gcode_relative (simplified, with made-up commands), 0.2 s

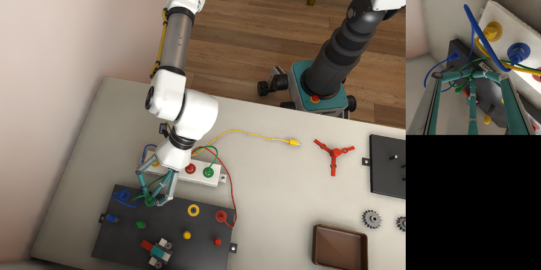R 557 -784 836, 42 -47 -77, 33 88 -35, 6, tips 0 -12 199, 3 2 197, -12 5 198. Base. Camera 690 -656 1556, -38 3 -93, 11 99 -1

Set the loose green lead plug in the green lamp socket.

G91 G1 X-0.3 Y0.0 Z6.6 A0.1 B0.0 C-0.5 S5.7
M100 (thumb) 1.0 -8.2 2.8
M100 (index) 1.1 1.9 0.7
M100 (middle) -9.1 6.0 3.0
